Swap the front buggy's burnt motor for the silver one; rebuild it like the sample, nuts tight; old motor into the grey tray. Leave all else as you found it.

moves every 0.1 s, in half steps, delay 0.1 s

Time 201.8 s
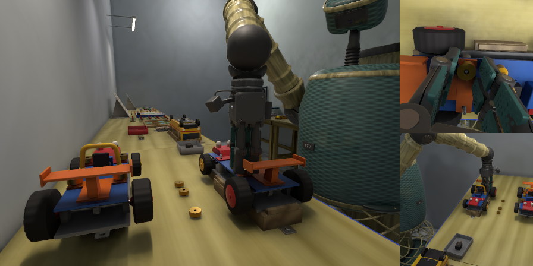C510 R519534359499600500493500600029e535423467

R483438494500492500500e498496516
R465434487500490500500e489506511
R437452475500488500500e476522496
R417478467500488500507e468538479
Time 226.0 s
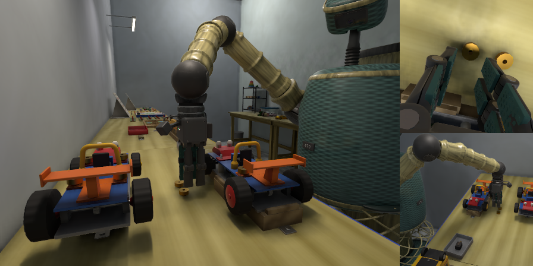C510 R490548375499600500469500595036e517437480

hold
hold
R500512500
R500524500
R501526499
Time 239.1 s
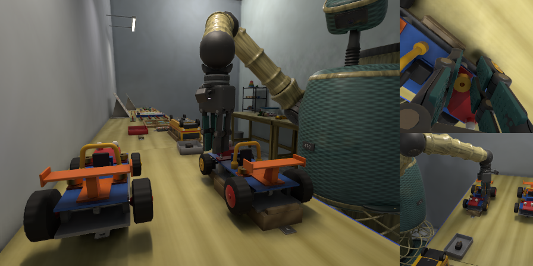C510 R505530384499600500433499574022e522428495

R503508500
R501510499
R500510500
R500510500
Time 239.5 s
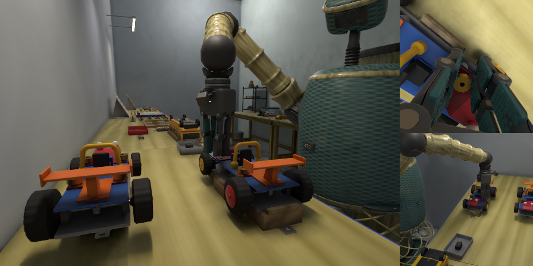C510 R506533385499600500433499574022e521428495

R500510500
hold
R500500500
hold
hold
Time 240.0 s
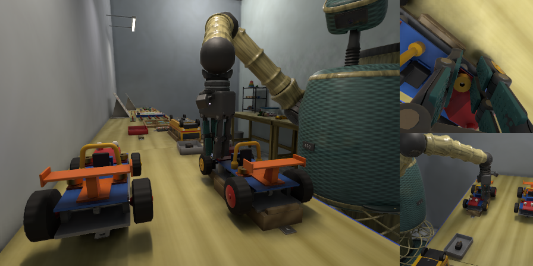C510 R506534385499600500433499574022e521428494

hold
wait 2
R499500501500516500500
R499500504500532500500
R499500504500538500500
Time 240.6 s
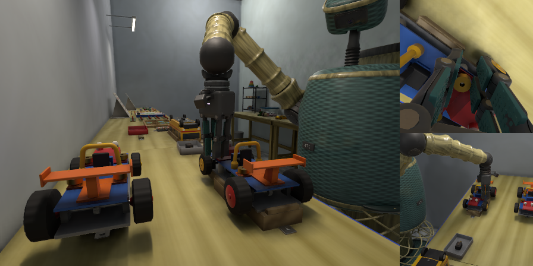C510 R505534385499600500440500580022e522427494

R499500504500538500500e518484493
R499500504500536500500
R499500504500534500500
R500500503499522501500
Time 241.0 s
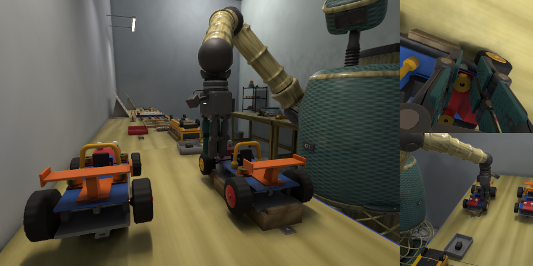C510 R505534386499600500466500594022e528423492

R501500501499510501510
R500500500500502500507
hold
R500500500500500500500
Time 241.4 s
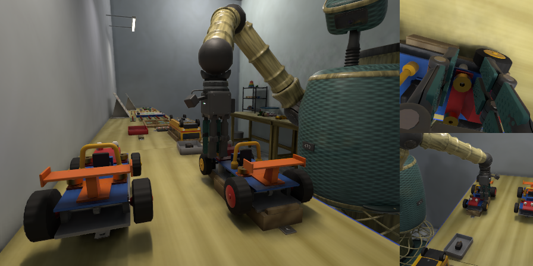C510 R505534386499600500470500595030e528422492

hold
hold
hold
R501484499500494500500
R501468499500486500512e496500516
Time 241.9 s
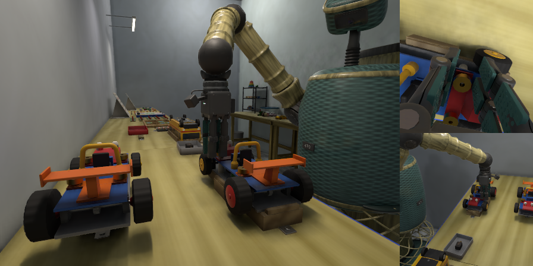C510 R505532386499600500469500595029e529422492

R503462500500468500500e487508524
R504468501500450500522e480516528
R510474504500440500500e477520528
R517480506500440500510e477520525
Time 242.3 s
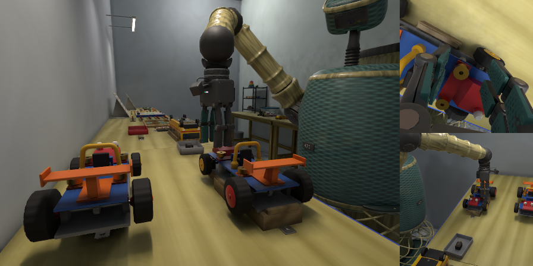C510 R506526387499600500444500583052e526423496

R521486507501442501500e479518524
R525490509501442501510e479520521
R528496509501440499500
R531502509501440499510
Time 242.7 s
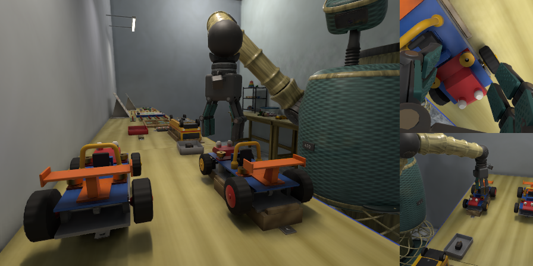C510 R511523389499600500411499545072e521428503

R528508509500442500500
R524512507500442500511e473530515
R520518506501440499500e469536511
R513524504501442499509e469538505
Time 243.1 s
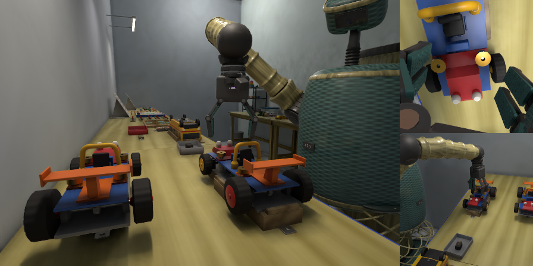C510 R516525390499600500400499507093e517432506

R507526501500446500500e472536505
R504526501500454500500e475532503
R503518500500472500500e484520498
Re496508499
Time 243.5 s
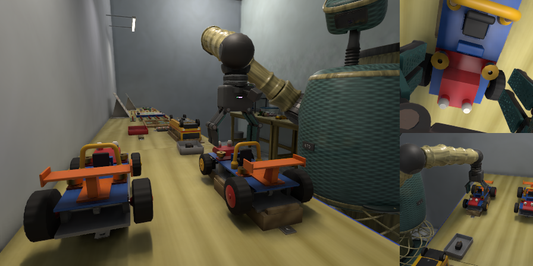C510 R518530391499600500405499470101e511440507

hold
hold
R500514500
R501528501
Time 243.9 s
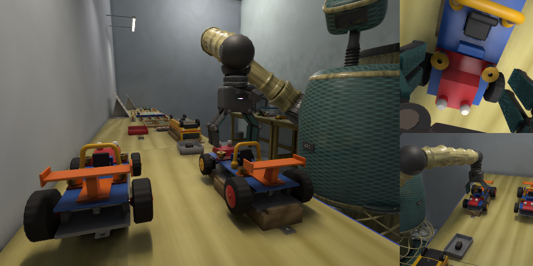C510 R518532391499600500405499469101e510441507

R501532501
R500526500
R494514497
R490504493
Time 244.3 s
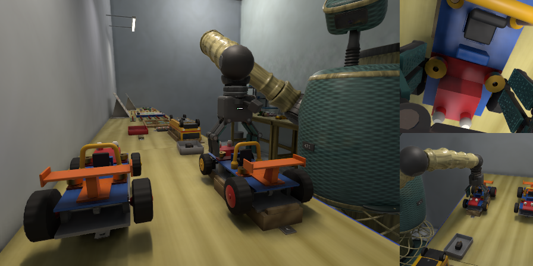C510 R518537391499600500405499469101e509443505

R497500477e496506479
R510498465e497504463
R519498473e502498473
R521500496500500500500
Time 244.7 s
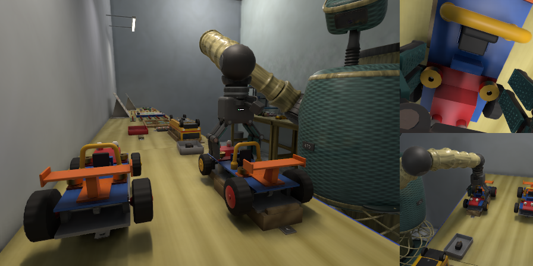C510 R518537386499600500405499469101e509443501

R510500524
R493498541
R488498551e498502552
R488498548e497506548
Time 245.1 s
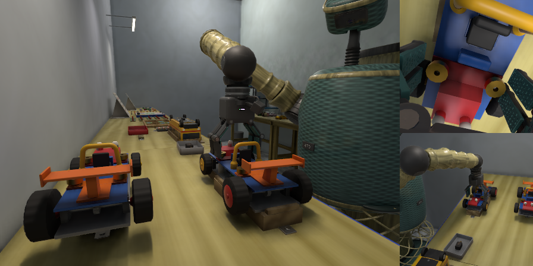C510 R518537393499600500405499468102e509442507

R481500527
R482500501
R493500476
R506500458
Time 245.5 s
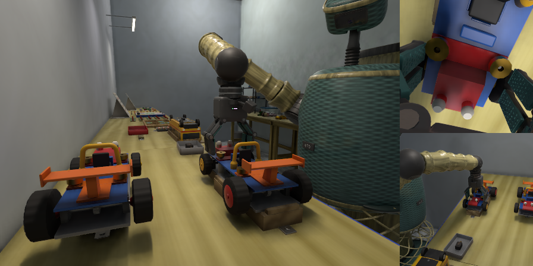C510 R515537395499600500405499469102e508443510

R512500449e500500449
R515500452e500502452
R517500472e503498472
R520500497e504494496
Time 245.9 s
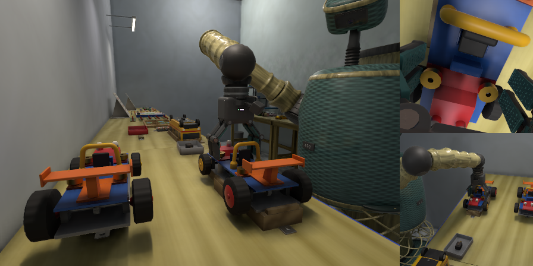C510 R518537386499600500405500469101e509443501

R510498524e503496523
R495498541e500498542
R488500551e500500551
R488500548e500502548
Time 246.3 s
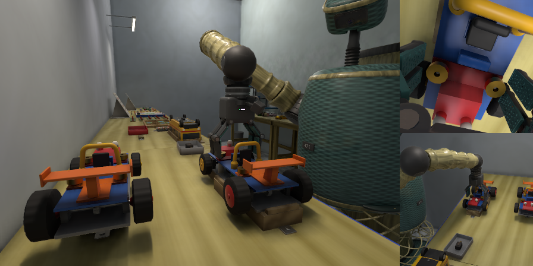C510 R519537391499600500405499468101e509443504

R483498528e497504528
R482498504e496506504
R493500476e497502477
R506502458e500500458
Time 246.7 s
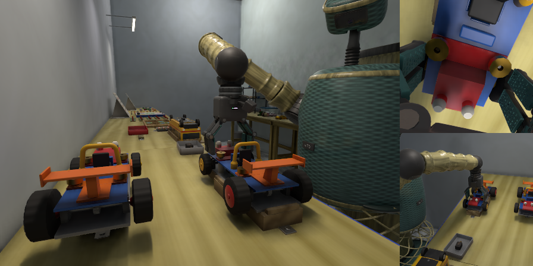C510 R515537395499600500405499469102e508443510

R512500449e502498451
R515500452e503498452
R519500473e504496473
R520500497e504494496
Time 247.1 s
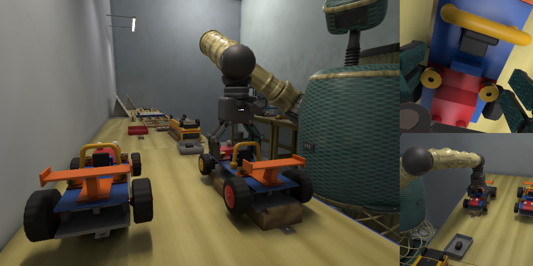C510 R519537386499600500405500469101e509443501

R510498524e503494523
R494498542e500498542
R488500551e498502552
R488500548e500502548
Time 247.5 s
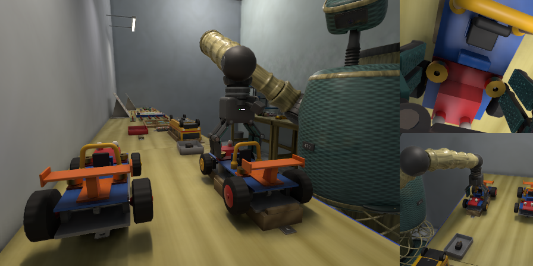C510 R518538393499600499405499468102e509443507

R481498527e498504527
R482498504e496504504
R493500476e497502477
R506500458e500500458
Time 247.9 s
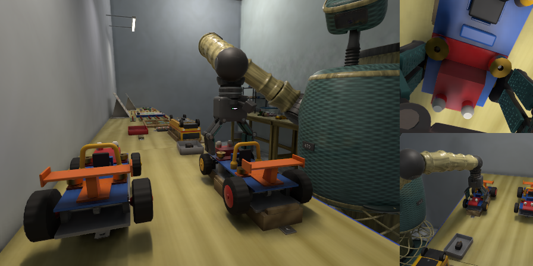C510 R516537394499600500405499468102e508444509

R512500449e502498451
R515500452e503498452
R520500472e503496472
R520500497
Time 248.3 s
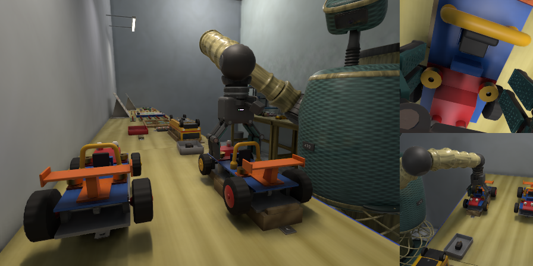C510 R519537386499600500405500469101e509443500

R507500524
R494500542
R488498551
R488498548e498504549
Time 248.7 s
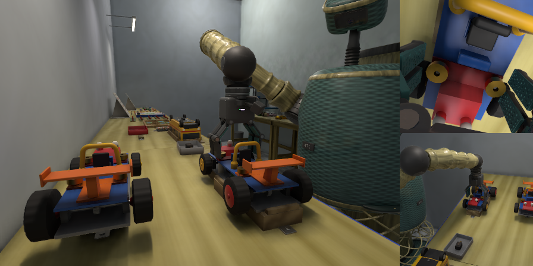C510 R519538391499600500405499468102e509442504

R483498528e494510528
R482500504
R493500476
R507500456
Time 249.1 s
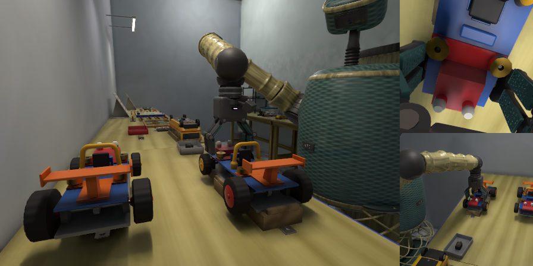C510 R515537395499600500405499469102e508444511

R513500451e500500449
R512500452e500502455
R507500470
R502500487
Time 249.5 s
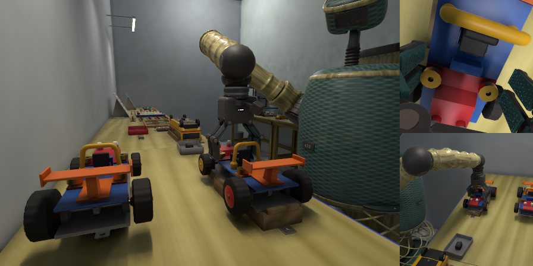C510 R518537386499600500405500469102e509443500

hold
hold
R507500501
R517500509
